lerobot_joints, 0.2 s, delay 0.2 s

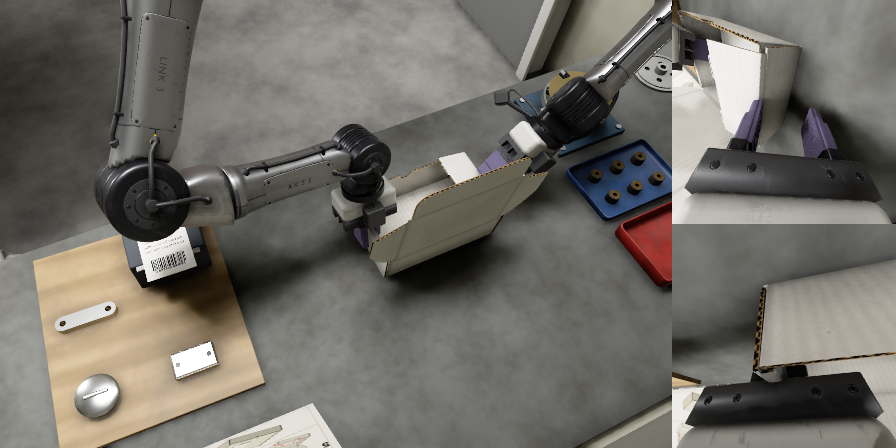R joints 41 33 -102 117 18 -81 98, 297 -102 23, 28 -1 -96, 1 100 0, 9. L joints 53 55 -109 115 71 -21 54, 303 151 61, -2 -67 -75, 1 75 -67, 50. Torso joints 469. Base. Camera 715 -377 866, -46 24 -85, 43 90 2
{"right_j1.pos": 41.4, "right_j2.pos": 33.5, "right_j3.pos": -101.9, "right_j4.pos": 117.5, "right_j5.pos": 18.3, "right_j6.pos": -80.9, "right_j7.pos": 97.8, "right_grip.pos": 10, "left_j1.pos": 52.8, "left_j2.pos": 54.9, "left_j3.pos": -108.6, "left_j4.pos": 115.1, "left_j5.pos": 71.4, "left_j6.pos": -20.7, "left_j7.pos": 53.8, "left_grip.pos": 53, "t1.pos": 469.4, "forward.pos": 0.0, "left.pos": 0.0, "turn_left.pos": 0.0}

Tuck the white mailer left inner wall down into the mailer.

{"right_j1.pos": 40.6, "right_j2.pos": 33.7, "right_j3.pos": -102.7, "right_j4.pos": 116.7, "right_j5.pos": 15.0, "right_j6.pos": -80.4, "right_j7.pos": 98.7, "right_grip.pos": 0, "left_j1.pos": 52.3, "left_j2.pos": 50.7, "left_j3.pos": -109.4, "left_j4.pos": 114.0, "left_j5.pos": 72.1, "left_j6.pos": -15.3, "left_j7.pos": 54.8, "left_grip.pos": 53, "t1.pos": 467.9, "forward.pos": 0.2, "left.pos": 0.0, "turn_left.pos": 0.0}
